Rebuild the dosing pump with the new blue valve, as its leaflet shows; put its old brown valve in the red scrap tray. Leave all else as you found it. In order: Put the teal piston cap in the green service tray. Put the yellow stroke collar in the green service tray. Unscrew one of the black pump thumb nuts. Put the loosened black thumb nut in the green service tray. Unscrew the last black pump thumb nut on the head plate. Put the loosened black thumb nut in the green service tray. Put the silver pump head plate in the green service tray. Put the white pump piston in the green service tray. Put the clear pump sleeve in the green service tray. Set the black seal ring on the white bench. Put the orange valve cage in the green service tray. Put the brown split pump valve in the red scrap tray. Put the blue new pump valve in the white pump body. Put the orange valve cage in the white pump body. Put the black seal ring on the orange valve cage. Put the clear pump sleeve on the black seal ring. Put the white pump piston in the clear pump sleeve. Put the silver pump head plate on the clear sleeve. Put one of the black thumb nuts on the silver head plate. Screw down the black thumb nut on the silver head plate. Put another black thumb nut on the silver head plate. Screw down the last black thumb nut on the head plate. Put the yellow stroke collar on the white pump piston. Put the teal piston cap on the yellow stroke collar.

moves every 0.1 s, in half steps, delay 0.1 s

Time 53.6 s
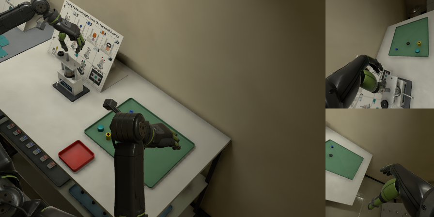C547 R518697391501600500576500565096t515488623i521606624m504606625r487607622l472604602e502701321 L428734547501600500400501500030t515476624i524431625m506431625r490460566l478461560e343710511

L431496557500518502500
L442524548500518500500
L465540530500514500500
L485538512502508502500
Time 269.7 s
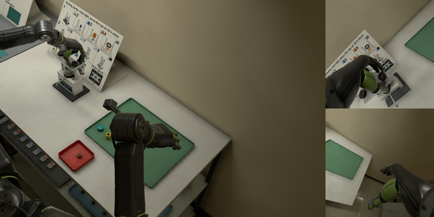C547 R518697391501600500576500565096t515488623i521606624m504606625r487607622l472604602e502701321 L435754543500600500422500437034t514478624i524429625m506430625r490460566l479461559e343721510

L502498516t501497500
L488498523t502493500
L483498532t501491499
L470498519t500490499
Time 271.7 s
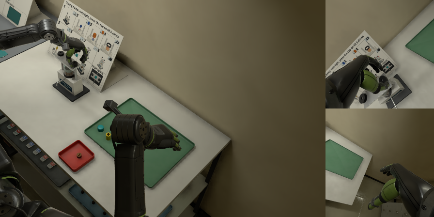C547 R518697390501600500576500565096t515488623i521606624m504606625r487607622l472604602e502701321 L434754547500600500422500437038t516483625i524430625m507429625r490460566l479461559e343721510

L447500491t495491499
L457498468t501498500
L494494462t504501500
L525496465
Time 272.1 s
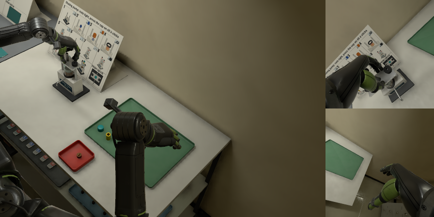C547 R518697391501600500576500565096t515488623i521606624m504606625r487607622l472604602e502701321 L427754545500600500423500437031t512475624i524430625m507429625r490460566l479461559e335720509

L536498462
L534498454
L525498451i501506499
L529498473m500504500
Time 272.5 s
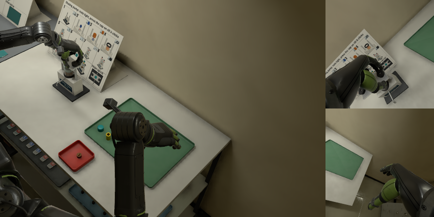C547 R518697391500600499576500565096t515488623i521606624m504606625r487607622l472604602e502701321 L434754537500600500423500437035t515477624i524429625m506424626r490460566l479461559e340721510

L538498516i500500499m500506499
L528498543i500499500m500502500
L498498540e506496501
L477498530e486490499
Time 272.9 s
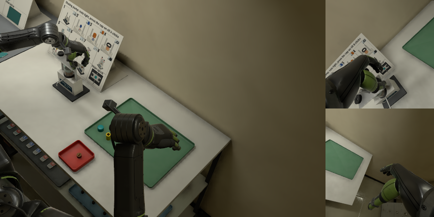C547 R518697390501600500576500565096t515488623i521606624m504606625r487607622l472604602e502701321 L440754541500600499422499437032t515477624i524429625m506430625r490460566l479461559e346722511

L472498525
L473498529t492499500
L473498537t490496499
L464500526t489491499
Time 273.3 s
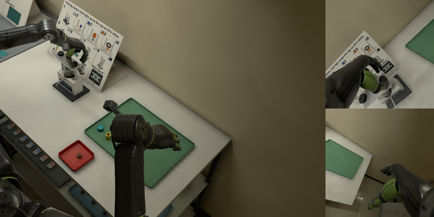C547 R518697390501600500576500565096t515488623i521606624m504606625r487607622l472604602e502701321 L435754546500600500422500437040t519484625i524429625m506430625r490460566l479461559e343721510

L447500493
L465498469t501498500
L519496464t503501500
L543496472500476500500
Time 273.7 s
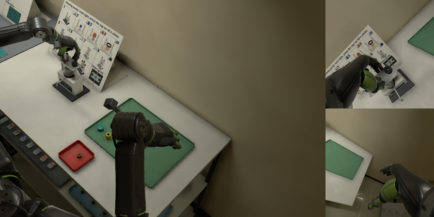C547 R518697391501600500576500565096t515488623i521606624m504606625r487607622l472604602e502701321 L428754545500600500423500437031t513476624i524429625m506430625r490460566l479461559e338720509

L529498485498436502500
L508500497500408502500
L500498500502398500500
L498496498502396500500e583498506
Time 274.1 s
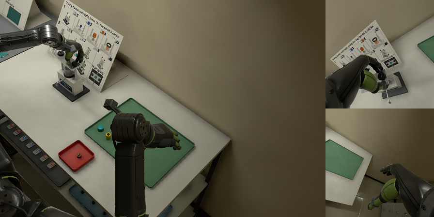C547 R518697391500600500576500565096t515488623i521606624m504606625r487607622l472604602e502701321 L434754543500600499463499407033t514477624i524429625m506430625r490460566l479461559e350722511

L498498498500396500500
L498496498500420502500
L498498498500462502500
hold
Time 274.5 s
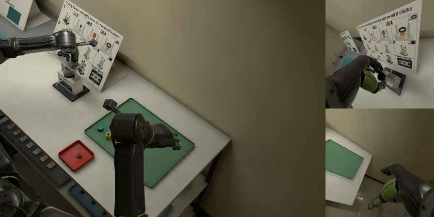C547 R518697390501600500576500565096t515488623i521606624m504606625r487607622l472604602e502701321 L434754542500600500526500404033t514477624i524429625m506430625r490460566l479461559e364722511

hold
hold
hold
Lt501495500i500505500m500505500
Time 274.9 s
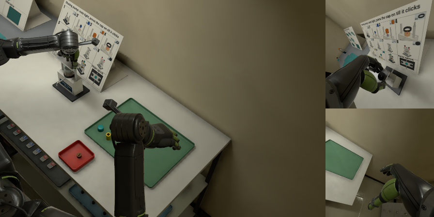C547 R518697390501600500576500565096t515488623i521606624m504606625r487607622l472604602e502701321 L433754543500600500527500404033t514477624i524429625m506430625r490460566l479461559e365722511

hold
Li500505500m500505500
Lt500499500i499505500m500505500
Lt500501500i500505500m500505500
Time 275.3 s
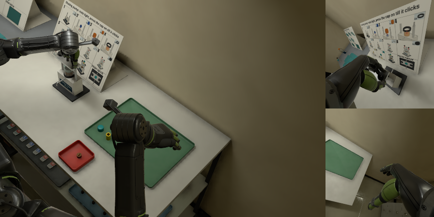C547 R518697390501600500576500565096t515488623i521606624m504606625r487607622l472604602e502701321 L434754542500600500527500404023t515473624i524435625m506436625r490460566l479461559e365722511

Li500505500m500502500
Li500505500m500500499
Lt500498500i500501500m500502499
Lt500493499i499502499m500504499r500500499
Lt501491498i499503498m500505498r500500497l500500498
L498498498500502500500t500493498
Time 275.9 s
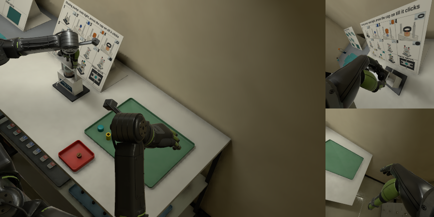C547 R518697391501600500576500565096t515488623i521606624m504606625r487607622l472604602e502701321 L434754543500600500527500404020t515473624i524439625m507437625r490460565l479461559e365722511

L498498498500514500500t500492498i499505499m499505498r500500497l501500497
L498498498500534500500t500491498i499505499m499506498r500500497l501499497
L498496498500566500500r500500497
L498496498500592500500t500490498r500500497l500500498
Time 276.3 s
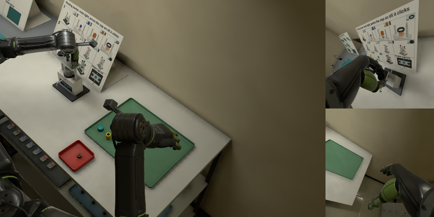C547 R518697391501600500576500565096t515488623i521606624m504606625r487607622l472604602e502701321 L434754543500600500500500400019t516473624i524439625m506438625r490460561l479460555e358722511

L498498498500604498500t500489497i499506498m500506498r500500497l500500498e417490496
L498496498500606498500t499487497i499507498m500507498l500500498
L498496498500602498500m500507497r500499497l500499498
L498496498500596498500
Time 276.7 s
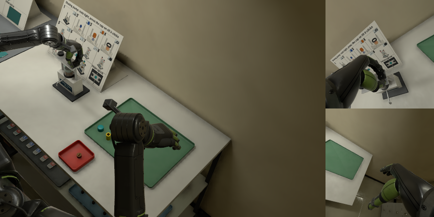C547 R518697391501600500576500565096t515488623i521606624m504606625r487607622l472604602e502701321 L434754542499600500430499429019t516472624i524439625m506438625r490460558l479460553e342721510

L496496498500594498500l500499499
L496496500500594498500r500499499l500499499
L498496500500594498500
L498496500500596498500
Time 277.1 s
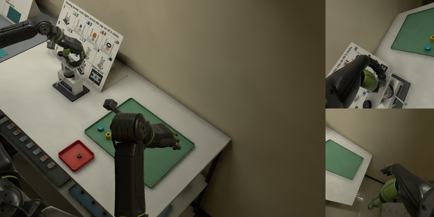C547 R518697390501600500576500565096t515488623i521606624m504606625r487607622l472604602e502701321 L434754542499600500400499500018t517472624i524438626m506438625r490458557l478459551e343722510

L498494500500586498500t498488496r499499499
L498494500500548498500
L498494498500516498500t495488496i499508497l500499500
hold
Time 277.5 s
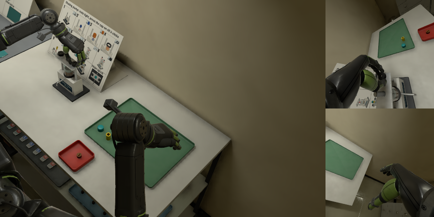C547 R518697391501600500576500565096t515488623i521606624m504606625r487607622l472604602e502701321 L434754542501600500405501531018t518472624i524438626m506439625r490458556l478458551e351723511

hold
L498494500500492502500t496492498i499505498m500504498
L498494500500478502500t499498500i500501500m500501500
L498496500500448500500t500502500i500498500m500499500e459494496
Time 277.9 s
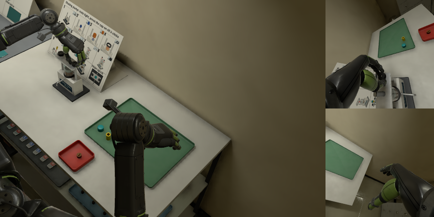C547 R518697391501600500576500565096t515488623i521606624m504606625r487607622l472604602e502701321 L434754542500600500402500518020t517473624i524438626m506438625r490458556l478458551e350723511

L496496500500420500500t501503500i500496500m500497500
L496496498500408500500t501503500m500497500
L498500498500408500500t501501500
L500500498500406500500m500499500e496506498
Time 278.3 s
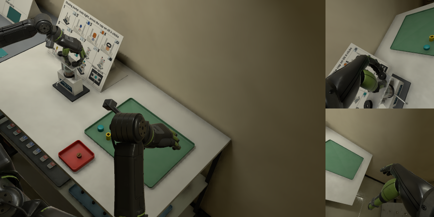C547 R518697390501600500576500565096t515488623i521606624m504606625r487607622l472604602e502701321 L433754543499600500412499453026t518475624i524434625m506435625r490458556l478458551e340721510

L500498498500400500500t499499500i500497500m500498500r500501502l500501501e522522502
L502498498500408498500m500498500r500500503
L500498498500446498500t498500500m500498500r500501503l501503503
Lt498500500r500501506l501502506
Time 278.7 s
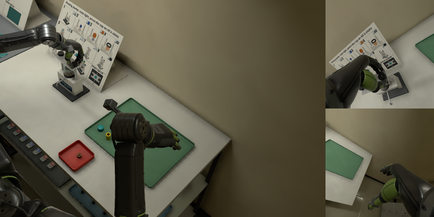C547 R518697391500600500576500565096t515488623i521606624m504606625r487607622l472604602e502701321 L434754543501600500447501415028t517475624i524431625m506432625r490459559l478460553e345724510

hold
L498498498r500501504
Lr500500502l500500502
Li500501500r500500502
Lt499495500i500505500m500505500r500500502l501500502
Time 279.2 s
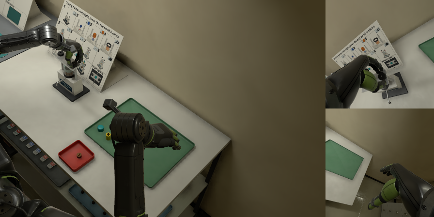C547 R518697391501600500576500565096t515488623i521606624m504606625r487607622l472604602e502701321 L434754542501600500447500415028t516475624i524431625m506432625r490459565l478461559e345724510

hold
Lt500495500i500505500m500505500
Lt500501500i500505500m500505500
Lt500498500i499501500m500501500
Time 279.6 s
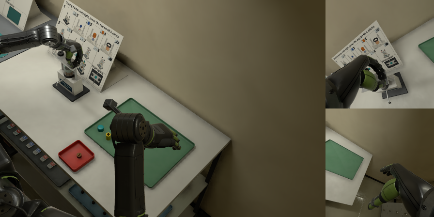C547 R518697390501600500576500565096t515488623i521606624m504606625r487607622l472604602e502701321 L434754542501600500447500415021t515473625i524436626m506437626r490460566l479461560e345724510

Lt500492498i499503499m500503498r500500499l500500499
Lt501485496i499505498m500504497r500500497l500500497
Lt501483495i499506498m500506497
L498498500500504500500r500500497l501500497
L498498500500518500500i499507498m500507498r500500497l501499498
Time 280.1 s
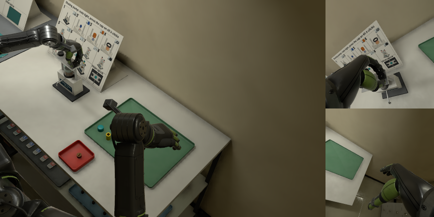C547 R518697390501600500576500565096t515488623i521606624m504606625r487607622l472604602e502701321 L434754542500600500446500416019t515471624i524437625m506438625r490460563l479461557e345724510

L500498498500538500500l501499498
L500498498500566500500r500500497l500500498
L500498496500588500500
L500498496500594500500t498485496r500499497l500500498
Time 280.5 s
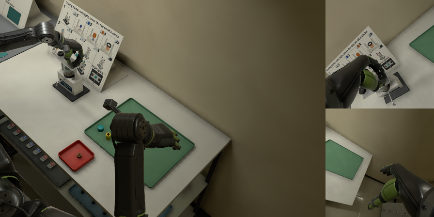C547 R518697391501600500576500565096t515488623i521606624m504606625r487607622l472604602e502701321 L433754543500600500415499448018t519470624i524436625m506439625r490460560l479460554e341724510

L499498494500596500500t495486496i498508498r500499497l500499498
L501496494500598498500
L501496492500600498500t492487496i499509497r500499498l500499498
L501496490500572498500t490487496i499510497m501504498
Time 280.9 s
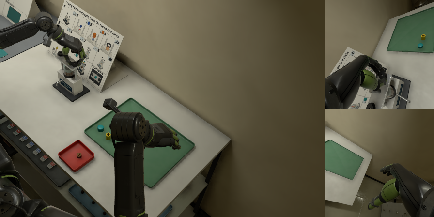C547 R518697391501600499576500565096t515488623i521606624m504606625r487607622l472604602e502701321 L434754543500600500401500517017t522470624i524435626m505440625r490459557l478459552e349725511

L501496490500532500500
Lt487486496m501502499r500498499l500499500
L499496488500504500500
hold
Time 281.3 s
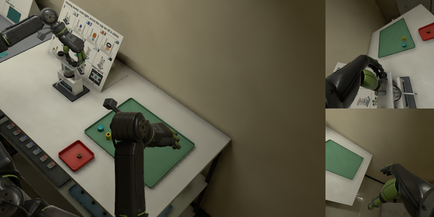C547 R518697391501600500576500565096t515488623i521606624m504606625r487607622l472604602e502701321 L434754543501600500404501529017t523470624i524436626m505441625r490457556l478458551e352725511

L499496490t493489497i499508498
Lt494495498i500504499m500501499
Lt500501500i500499500m500499500
L497498494500502502500t501502500i500496500m499499500
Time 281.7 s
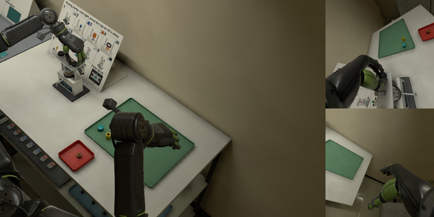C547 R518697390501600500576500565096t515488623i521606624m504606625r487607622l472604602e502701321 L434754542501600500405501530019t522471624i524437625m505439625r490457556l478458551e352725511

Lt502504500i500494500m500497500
Lt498505500i500495500m500492500r500502503l500501501
Lt495503500m501491500r500501503l501503503
Lt494501500m501495500r500502507l500501503
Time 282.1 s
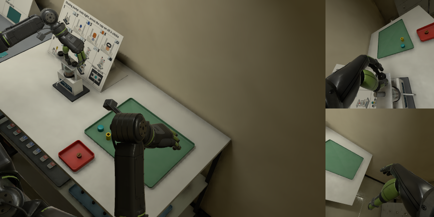C547 R518697391501600500576500565096t515488623i521606624m504606625r487607622l472604602e502701321 L434754542500600500405500531028t522475625i524431625m505433625r490458557l478459552e352725511

Lt495500500r500501504l501501505
L500496500
Lt498500500r500500502l500500503
L498496498l500500502
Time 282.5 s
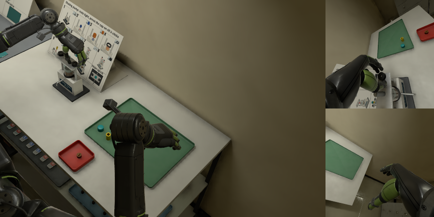C547 R518697391501600500576500565096t515488623i521606624m504606625r487607622l472604602e502701321 L434754542500600500405500531031t516476625i524430626m506430625r490459562l479460557e353725511

L498494498r500500502
L498482498r500500502
L498464498l500500501
L500446496500498500500
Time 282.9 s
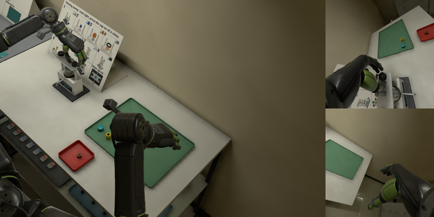C547 R518697391501600500576500565096t515488623i521606624m504606625r487607622l472604602e502701321 L434751542500600500405500531031t515476625i524430626m506430625r490459565l478460559e353723511

L501432494500496500500r500501501
L515448472500492500500l501501501
L535478444500484500500e496496500
L549508425500482500500e494508499
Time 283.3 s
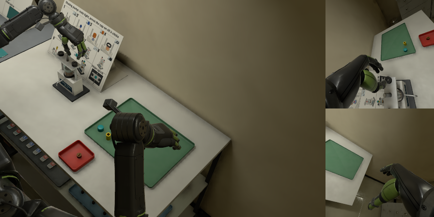C547 R518697391501600500576500565096t515488623i521606624m504606625r487607622l472604602e502701321 L436740538500600500403500526031t515476625i524430626m506430625r490460566l479461560e354720512

L552528418500482500500e500516498
L552540418500482500500
L550544421500484500500
L551546423500484500500
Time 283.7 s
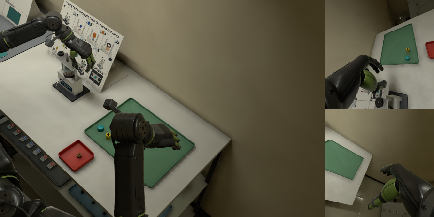C547 R518697391501600500576500565096t515488623i521606624m504606625r487607622l472604602e502701321 L449748519500600500401500511031t515476625i524430626m506430625r490460566l479461560e355724511

L549546425500484498500
L549550425500484498500
L549552427500484500500
L547556427500484500500
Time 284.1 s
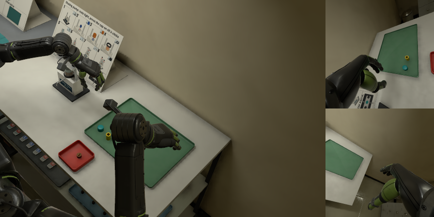C547 R518697390501600500576500565096t515488623i521606624m504606625r487607622l472604602e502701321 L459758504500600500400500500031t515476625i524430626m506430625r490460566l479461560e363730510

L545556429500484498500e547528487
L543560431500484500500e549530485
L543562431500484500500e554536479
L542564434500484500500e554538475
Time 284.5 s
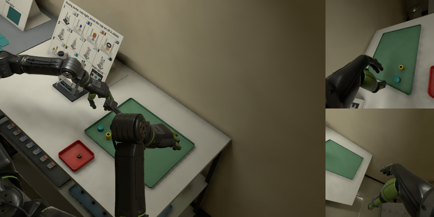C547 R518697390501600500576500565096t515488623i521606624m504606625r487607622l472604602e502701321 L471773487500600500401500487031t515476625i524430626m506430625r490460566l479461560e374737506

L538564440500484498500
L526558459500486498500
L510544481500490500500
L501526494
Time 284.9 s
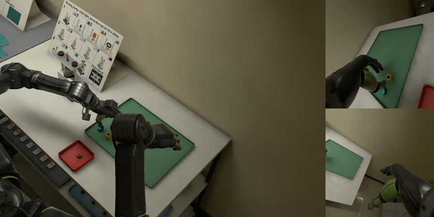C547 R518697390500600500576500565096t515488623i521606624m504606625r487607622l472604602e502701321 L477785477500600500403500477031t515476625i524430626m506430625r490460566l479461560e381745501

L498510498
L496502500
hold
hold
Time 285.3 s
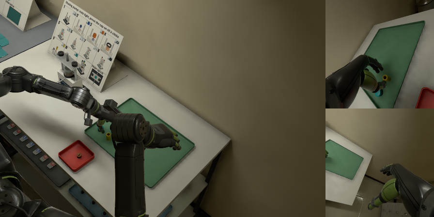C547 R518697390501600500576500565096t515488623i521606624m504606625r487607622l472604602e502701321 L477788477500600500403500477031t515476625i524430626m506430625r490460566l479461560e382746501

hold
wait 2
L496496502
hold
L498498502
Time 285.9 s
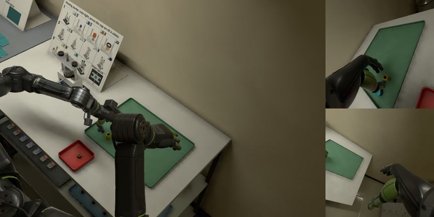C547 R518697390501600500576500565096t515488623i521606624m504606625r487607622l472604602e502701321 L477787477500600500403500477031t515476625i524430626m506430625r490460566l479461560e381745501

hold
hold
L496508498
L496520496
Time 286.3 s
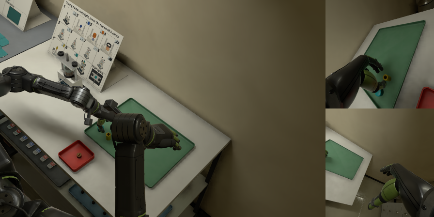C547 R518697390501600500576500565096t515488623i521606624m504606625r487607622l472604602e502701321 L477788477500600500403500477031t515476625i524430626m506430625r490460566l479461560e381746501

L496530498
L498534500
L498528500
L498518500
